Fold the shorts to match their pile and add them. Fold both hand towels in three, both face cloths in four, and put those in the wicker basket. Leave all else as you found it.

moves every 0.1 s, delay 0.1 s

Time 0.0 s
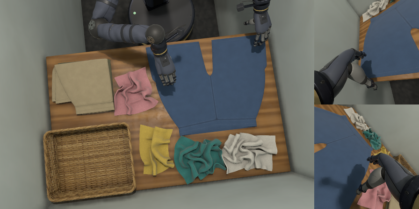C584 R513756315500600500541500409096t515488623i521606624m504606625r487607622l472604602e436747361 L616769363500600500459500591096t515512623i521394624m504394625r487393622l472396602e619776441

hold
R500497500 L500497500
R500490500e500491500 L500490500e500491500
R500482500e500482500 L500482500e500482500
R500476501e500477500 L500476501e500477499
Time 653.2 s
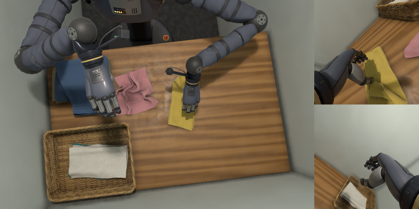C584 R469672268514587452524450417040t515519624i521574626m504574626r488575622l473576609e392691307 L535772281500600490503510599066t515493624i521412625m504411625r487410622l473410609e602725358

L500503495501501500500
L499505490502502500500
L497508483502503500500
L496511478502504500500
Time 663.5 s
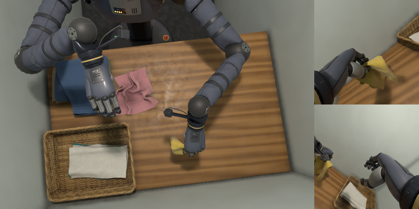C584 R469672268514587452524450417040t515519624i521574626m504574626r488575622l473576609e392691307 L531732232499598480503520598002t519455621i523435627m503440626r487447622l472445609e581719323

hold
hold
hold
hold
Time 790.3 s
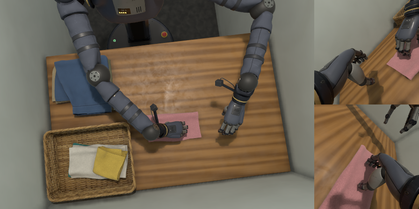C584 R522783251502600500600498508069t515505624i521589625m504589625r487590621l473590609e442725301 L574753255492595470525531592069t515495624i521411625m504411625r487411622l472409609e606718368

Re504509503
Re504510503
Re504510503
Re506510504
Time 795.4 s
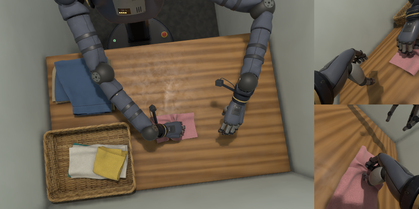C584 R522788251505600501599495509015t516537621i521565624m504568624r487566622l472568609e445733304 L574753255492595470525531592069t515495624i521411625m504411625r487411622l472409609e606718368

R500501500500500499500i500494499m500497499l500498500
R500501500500500499500t500508498i499493498m500496499r500497500l500498500
R499501500500500499500e495498498
R499500500500500499500l500498500e495497497
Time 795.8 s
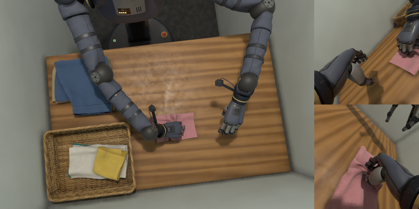C584 R522787251507600501599493509013t516537622i521564625m504566624r487563622l472565609e444733304 L574753255492595470525531592069t515495624i521411625m504411625r487411622l472409609e606718368

Ri500493498
Rt501508497m500497499r500499500
Ri500492498
hold
Rr500499500
R500501500m500497499l500499500
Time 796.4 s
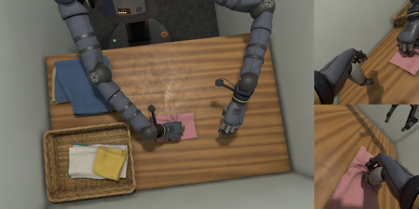C584 R522787251508600501599492509012t516538622i521564625m504565624r487562622l472563609e442732303 L574753255492595470525531592069t515495624i521411625m504411625r487411622l472409609e606718368

hold
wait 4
R500495500
R500489500500500501500
R500482500r500499500e495487494
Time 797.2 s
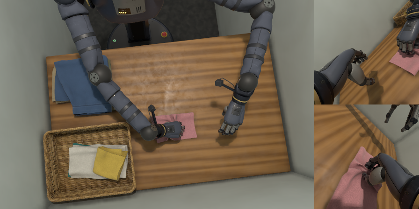C584 R522786251507600501599493509012t516538622i521563625m504565624r487562622l472562609e442732303 L574753255492595470525531592069t515495624i521411625m504411625r487411622l472409609e606718368

R500478500500500501500e493482493
R499476500500501501500e491482493
R499475500500501500500t501509497e491484493
R497475500500501499500e488483492
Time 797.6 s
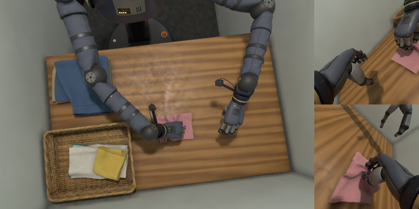C584 R522777251506600500599494508011t516538622i521563625m504565624r487561622l472562609e439725301 L574753255492595470525531592069t515495624i521411625m504411625r487411622l472409609e606718368

R497476500500501499500
R496476500501502499500m500497499
R496476500
R494476499500502499500
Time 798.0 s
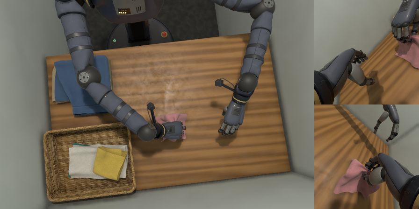C584 R520767251507600501600493506011t516538622i521563625m504565624r487561622l472562609e435719298 L574753255492595470525531592069t515495624i521411625m504411625r487411622l472409609e606718368

R494476499500504499500
R492476499500506499500
R490478499500506499500
R488479498500507498500
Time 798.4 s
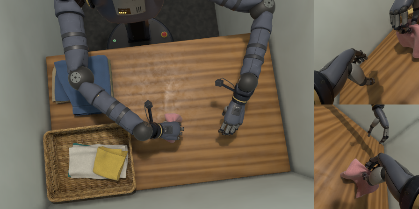C584 R517756250508600500600492500011t515538622i521563625m504564624r487561622l472562609e429715296 L574753255492595470525531592069t515495624i521411625m504411625r487411622l472409609e606718368

R487480497500507498500
R489484497500505499500r500499499
R492489498500504499500e488490499
R496494500e494495499
